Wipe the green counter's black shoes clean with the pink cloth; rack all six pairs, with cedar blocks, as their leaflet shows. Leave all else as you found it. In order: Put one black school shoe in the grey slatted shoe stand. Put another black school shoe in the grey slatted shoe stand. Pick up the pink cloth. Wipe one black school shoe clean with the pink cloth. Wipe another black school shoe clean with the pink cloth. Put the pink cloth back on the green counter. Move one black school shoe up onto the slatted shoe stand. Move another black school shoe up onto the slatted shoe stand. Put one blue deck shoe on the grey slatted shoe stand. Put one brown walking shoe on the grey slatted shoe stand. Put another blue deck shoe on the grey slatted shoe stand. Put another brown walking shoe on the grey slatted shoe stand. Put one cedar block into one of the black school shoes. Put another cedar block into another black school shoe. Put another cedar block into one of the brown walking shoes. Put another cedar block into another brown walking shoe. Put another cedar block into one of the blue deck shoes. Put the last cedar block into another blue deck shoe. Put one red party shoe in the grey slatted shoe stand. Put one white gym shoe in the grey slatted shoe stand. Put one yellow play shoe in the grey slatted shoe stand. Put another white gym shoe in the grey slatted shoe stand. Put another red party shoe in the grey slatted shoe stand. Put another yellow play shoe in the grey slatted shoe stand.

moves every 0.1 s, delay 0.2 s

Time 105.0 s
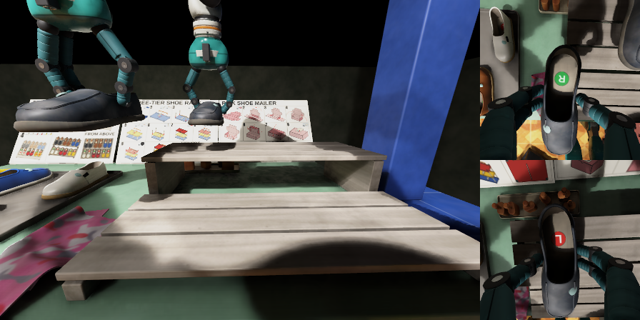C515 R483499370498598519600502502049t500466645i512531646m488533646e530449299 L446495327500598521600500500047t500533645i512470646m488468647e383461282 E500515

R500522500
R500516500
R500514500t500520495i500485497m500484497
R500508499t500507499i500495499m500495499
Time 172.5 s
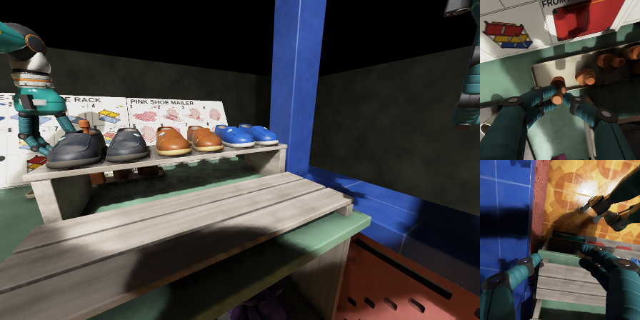C515 R564501300500600500426500433059t500461646i512537647m488537647e626435257 L383521363497600506597502524007t500511644i512486646m488488646e385462285 E500515

L524451500499501500500t500493497
L541462500i500506498m500505498
L554470500498501500500t500494497
L559475500498501499500i500505498m500504498e520485513
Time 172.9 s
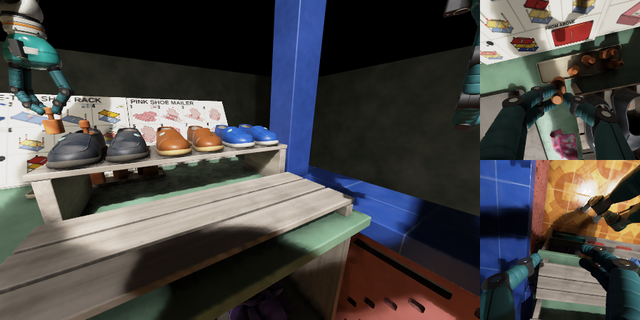C515 R564501300500600500426500433059t500461646i512537647m488537647e626435257 L388497363497600506597501524008t500512645i512486646m488487646e388452286 E500515

L560477501498502499500
L559479500
L554485500499501499500t500492497i500507498m500506498
L542501500499501499500t500491497i500508497
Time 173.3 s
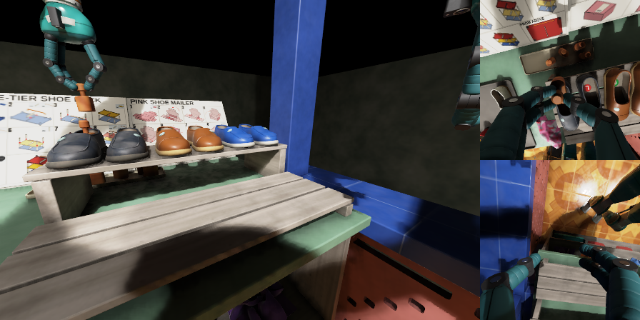C515 R564501300500600500426500433059t500461646i512537647m488537647e626435257 L413485363498600504598501522008t500512644i512486646m488487646e396446290 E500515

L529516500499501499500m500507498
L515524500
L505521500t500492497i500507498m500506498
L500513500t500494497i500506498m500505498
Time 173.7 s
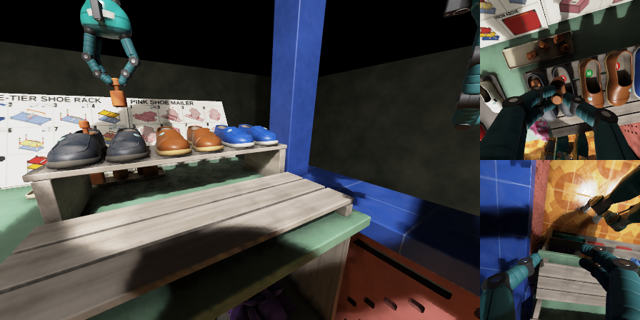C515 R564501300500600500426500433059t500461646i512537647m488537647e626435257 L431484362498600503598501520007t500511645i512486646m488487646e403446295 E500515

Li500505498m500504498
Lt500495498m500504499
Lm500503499
Lm500504499
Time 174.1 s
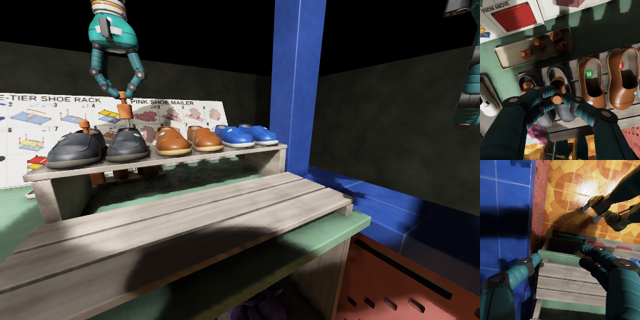C515 R564501300500600500426500433059t500461646i512537647m488537647e626436257 L433490362499600502598501520008t500512645i512486646m488487646e402448295 E500515

hold
hold
L500503501500496502500
L500508501501492503500
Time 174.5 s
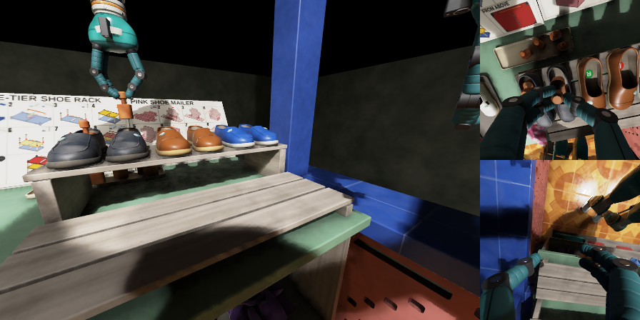C515 R564501300500600500426500433059t500461646i512537647m488537647e626436257 L433490362499600502598501520008t500512645i512486646m488487646e402448295 E500515

L501519500501493503500
L500528500501495502500
L499527500
L499521500
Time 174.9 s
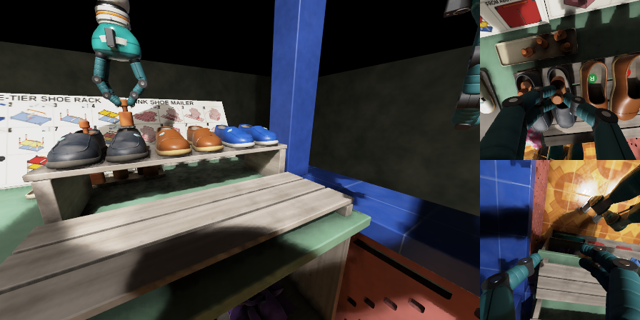C515 R564501300500600500426500433059t500461646i512537647m488537647e626435257 L433496362495600503596504529008t500512645i512486646m488487646e402450295 E500515

L501516500
L501514500t500496499i500503499m500503499
Lt500499500i500501500m500501500
Lt500501500i500499500m500499500
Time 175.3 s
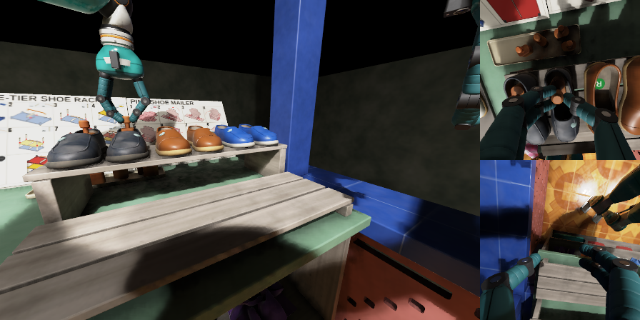C515 R564501300500600500426500433059t500461646i512537647m488537647e626436257 L433505363494600504595504530008t500512645i512486646m488487646e400454295 E500515

Lt500502500i500498500m500498500
Lt500503500i500497500m500496500
Lt500504500i500496500m500495500
Lt500506500i500495500m500495500
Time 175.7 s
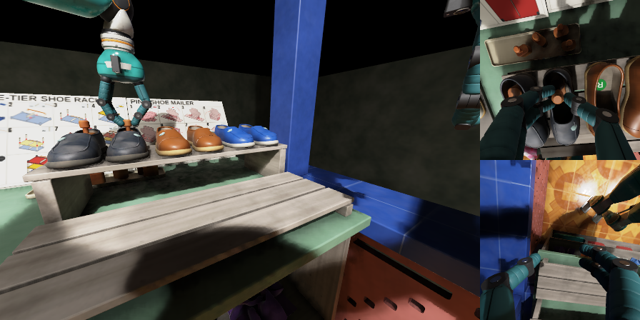C515 R564501300500600500426500433059t500461646i512537647m488537647e626435257 L433506363494600504595504530012t500514645i512484646m488485646e400455295 E500515

Lt500505500
Li500498500
Lt500502500m500499500
hold
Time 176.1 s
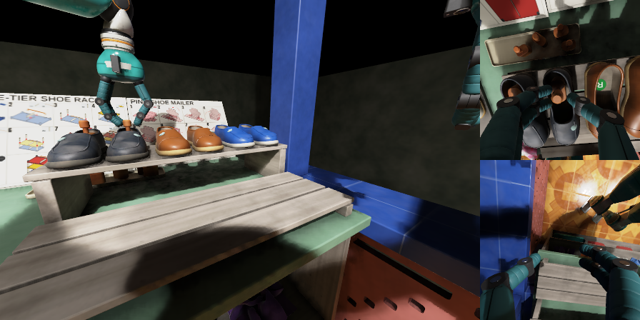C515 R564501300500600500426500433059t500461646i512537647m488537647e626436257 L433506363494600504595504530023t500520645i512480646m488480646e400455295 E500515

hold
R501505503500498500500t500509500i500492500m500492500 L500490500
R503512508500495500500t500512500i500488500m500488500 L498479500
R506523515501491500500t500512500i500488500m500488500 L490474502499502500500
R508532521501488499500t500504499i500497500m500497500 L479477505499506499500t500503500i500497500m500497500
R509536524501486499500t500512496i500491498m500491498 L463493510498510498500
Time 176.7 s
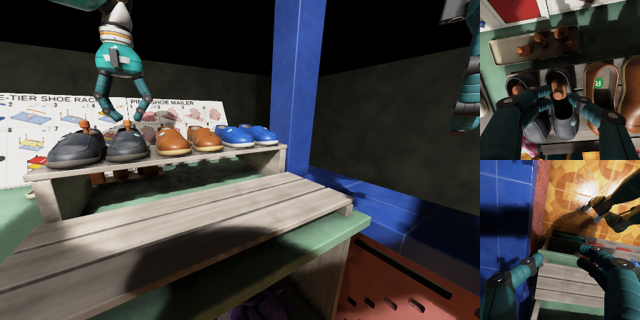C515 R565503301500600500428500430046t500468646i512532647m488531647e626436258 L433502363494600504595504530025t500521645i512480646m488480646e400453295 E500515

R509535523502486499500t500503499i500498500m500498500 L449511513498513498500m500497500
R507527518502489499500t500509498i500493499m500493499 L441524514498515498500
R504516511501493500500t500497502i500501501m500501501 L442530514499515498500
R502507505 L455540511499512499500
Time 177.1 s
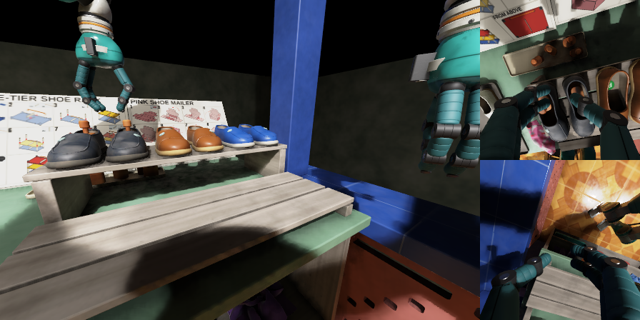C515 R568518311501600502443502418027t500479644i512523646m488523646e624440264 L418498366497600501599503517030t500524645i512477646m488477646e400453295 E500515

L471549507500508499500
Ri500501500 L486543504500504500500
Rt500499500 L495529502
L500514501
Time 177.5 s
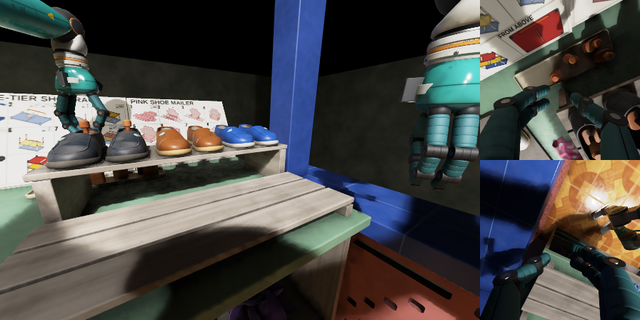C515 R570523314501600502449502414029t500477645i512523647m488523647e624442266 L398515371500600500600500499031t500524645i512477646m488476647e400462297 E500515

L501505500
hold
hold
hold
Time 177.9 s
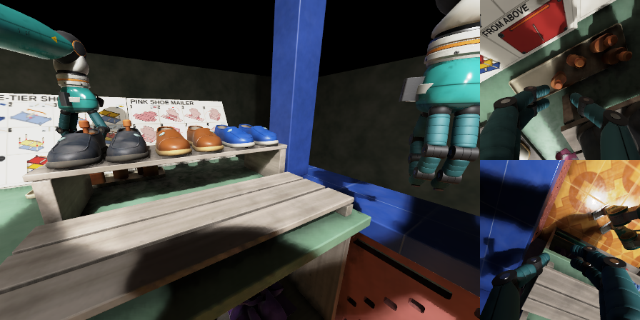C515 R570523314501600502449503414030t500476646i512524647m488523647e624442266 L397523372500600500600500498031t500524645i512477646m488476647e400465297 E500515

L500508500
L500516500
L501523500
L501525501t500496500i500504500m500504500
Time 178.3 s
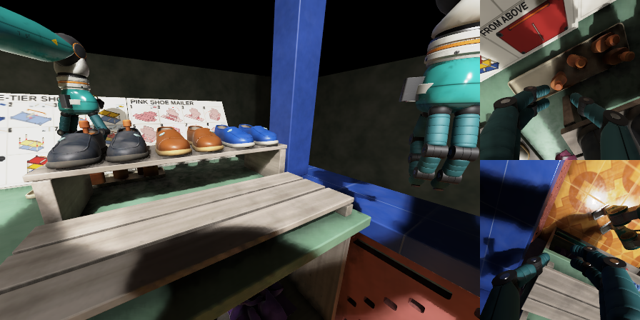C515 R570523314501600502449503414030t500476646i512524647m488523647e624442266 L397525372500600500600500498031t500524645i512477646m488476647e400466297 E500515

L500523501t500489500i500511500m500511500
L500517500t500494498i500504499m500504499
L500509500t500498500i500502500m500502500
Lt500499500i500501500m500501500
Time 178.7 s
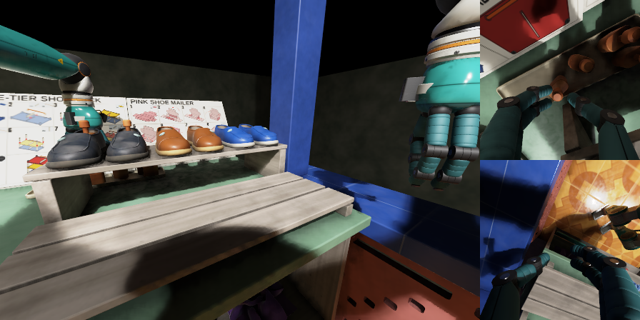C515 R570523314501600502449503414030t500476646i512524647m488523647e624442266 L397535372500600500600500498018t500518645i512482647m488482647e401471297 E500515

L500500500t500490497i500508498m500509498
Lt500498500i500502500m500503500
Lt500497499i500503499m500503499
Lt500490496i500508497m500508497
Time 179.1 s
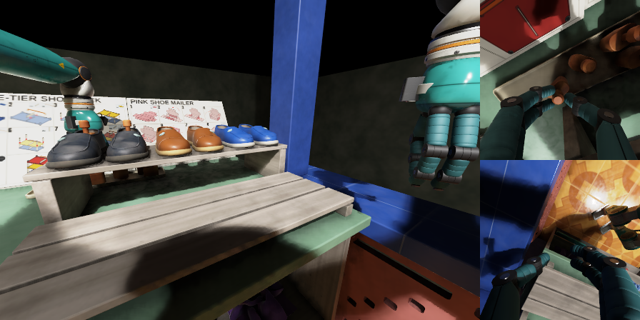C515 R570523314501600502449503414030t500476646i512524647m488523647e624442266 L397537372500600500600500498010t500513644i512486646m488486646e401472297 E500515

Lt500482491i500514494m500514494
Li500513495
L500498500t500485493
R500502500 L500491500
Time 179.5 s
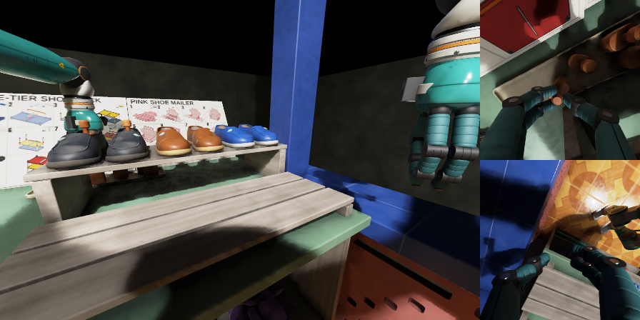C515 R570523314501600502449503414030t500476646i512524647m488523647e624442266 L397537372500600500600500498007t500511643i512488645m488487645e401472297 E500515

R501503500 L500479500t500491497i500507498m500509497
L500461500t500492497
L500446500m500508497
L500438500t500492497i500506498
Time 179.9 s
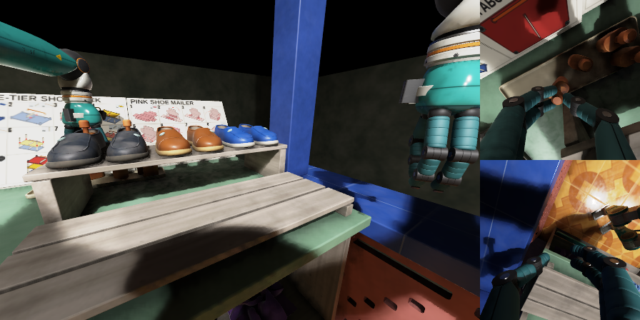C515 R570523314501600502449502414030t500476646i512524647m488523647e624442266 L397530372500600500600500498007t500512644i512488645m488487646e400470297 E500515

L502437499500499500500t500493497m500507498
L510442500500494500500
L520451500499487500500t500492497
L538464501499475500500m500508497
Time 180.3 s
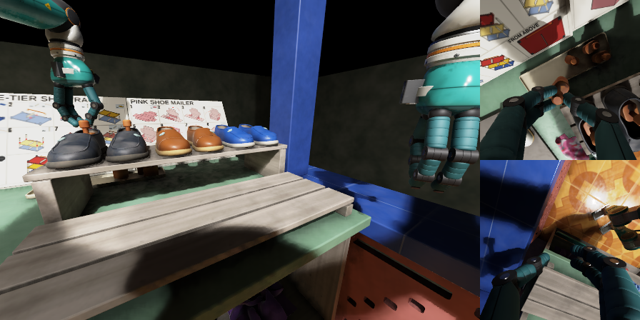C515 R570523314501600502449503414030t500476646i512524647m488523647e624442266 L398504372500600501600500500007t500512644i512488646m488487646e403458298 E500515

L553475502500465500500
L561481502500460500500
Re500501500 L563483502499458500500e527487507
Re499498500 L564484503499458500500
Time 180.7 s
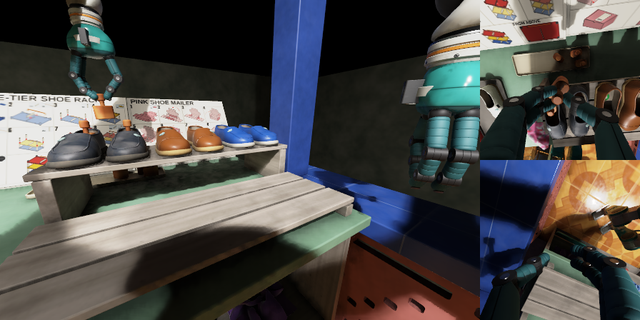C515 R570523314501600502449503414030t500476646i512524647m488523647e624442266 L416489372500600500592500540007t500512644i512488646m488487646e410450299 E500515

L562486503500459500500
L552497502500465499500
L539509501500473499500
L522517501500484500500
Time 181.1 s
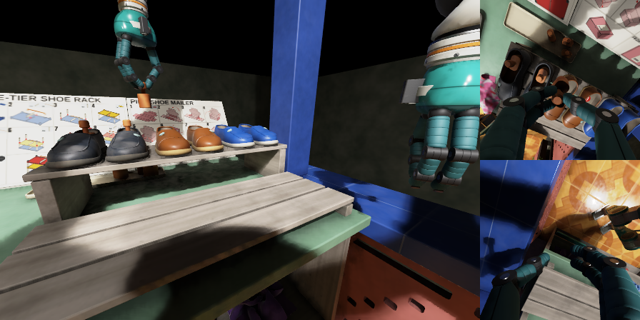C515 R570523314501600502449503414030t500476646i512524647m488523647e624441266 L443483373499600500553500585007t500512644i512488646m488487646e424445303 E500515

L508519500500493500500
L501512500
L500504500
hold
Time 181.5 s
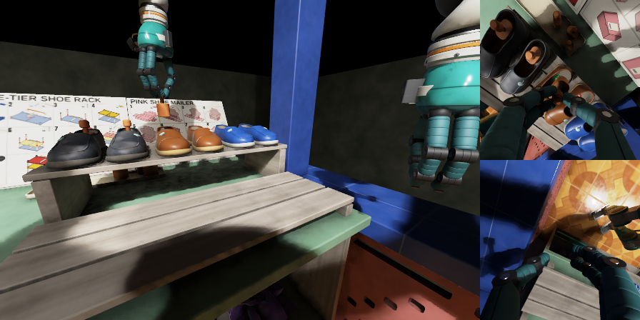C515 R570523314501600502449503414030t500476646i512524647m488523647e624441266 L451490373500600500534500594007t500512644i512488646m488487646e428447304 E500515

hold
hold
L500504501499504500500
L501509501498508500500
L502520501498507500500
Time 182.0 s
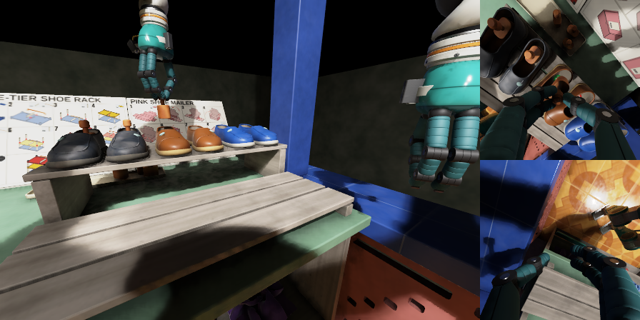C515 R570523314501600502449503414030t500476646i512524647m488523647e624441266 L451490373500600500535500594007t500512644i512488646m488487646e427448304 E500515

L501528501498504500500
L500528500499502500500
L500521500
L500515500t500493497i500505498m500507497
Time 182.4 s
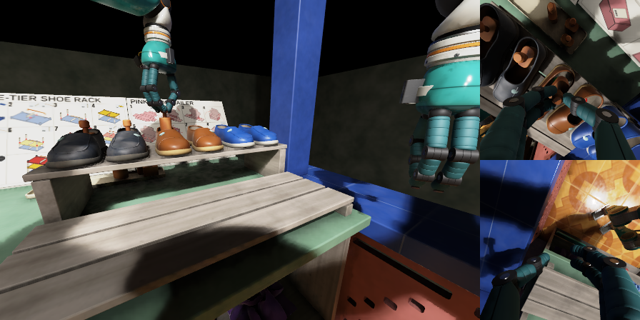C515 R570523314501600502449503414030t500476646i512524647m488523647e624441266 L452499373500600497543503590007t500512644i512488646m488487646e428452305 E500515

L500513500t500495498i500504499m500505498
Lt500498499i500501499m500502499
Lt500501500i500499500m500499500
Lt500502500i500498500m500498500
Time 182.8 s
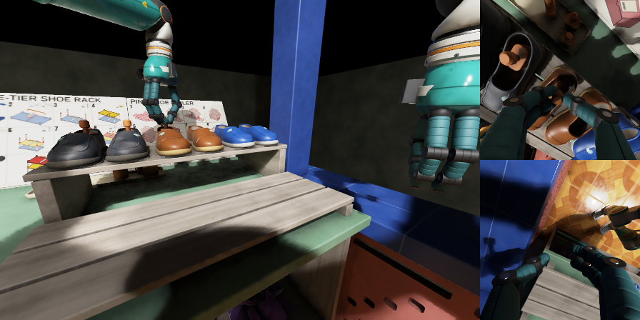C515 R570523314501600502449503414030t500476646i512524647m488523647e624441266 L452506373500600497543503590008t500512644i512487646m488487646e426456306 E500515

Lt500503500i500497500m500497500
Lt500504500i500496500m500496500
Lt500506500i500495500m500495500
Lt500505501i500496501
